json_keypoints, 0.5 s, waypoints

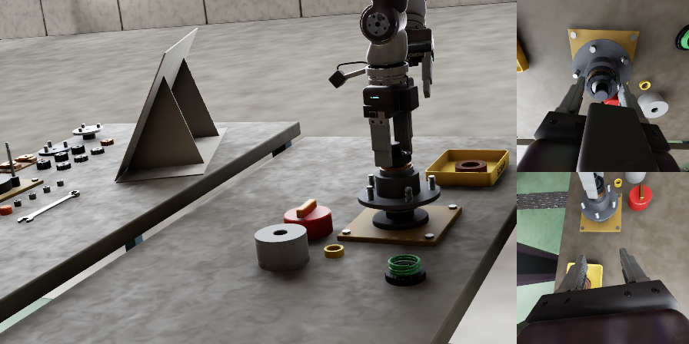R 387 -77 190, -4 64 -77, 100 5 0, 60. L 380 158 131, 1 0 -100, 31 95 0, 63. Base. Camera 115 1550 520, 33 -90 -27, -94 -31 -12
{"right": {"points": [391.3, -154.0, 281.7, 347.3, -79.0, 189.9, 426.8, -75.0, 189.5]}, "left": {"points": [379.0, 158.1, 251.1, 392.5, 197.5, 131.0, 367.0, 118.0, 131.1]}, "base": [0.0, 0.0, 0.000]}

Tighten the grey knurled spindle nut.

{"right": {"points": [391.1, -154.0, 281.8, 347.1, -79.2, 189.9, 426.7, -75.1, 189.6]}, "left": {"points": [379.0, 157.8, 250.8, 389.0, 186.2, 130.8, 369.9, 128.8, 130.8]}, "base": [0.1, 0.0, 0.000]}
